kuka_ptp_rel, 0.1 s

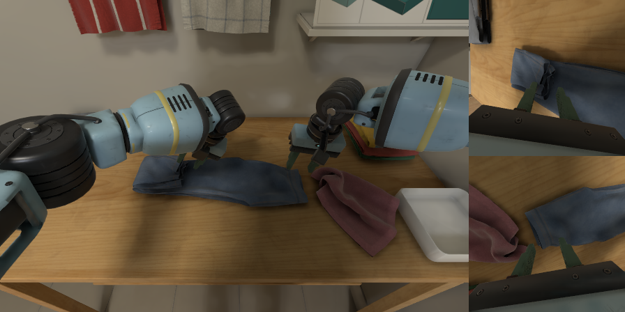R joints 120 35 -103 88 -87 69 -123, 584 -174 94, 11 13 -99, 7 99 14, 47. L joints 111 4 -99 58 67 -100 52, 620 127 74, 11 51 -85, -1 -86 -52, 39. Torso joints 411. Base. Head 0 45. Camera 193 0 520, 71 0 -71, 0 -100 0

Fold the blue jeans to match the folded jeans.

R: PTP_REL {A1 -0.22, A2 0.17, A3 0.05, A4 -0.20, A5 0.21, A6 -0.01, A7 -0.44}
L: PTP_REL {A1 0.52, A2 1.91, A3 1.20, A4 2.67, A5 0.55, A6 0.02, A7 0.66}
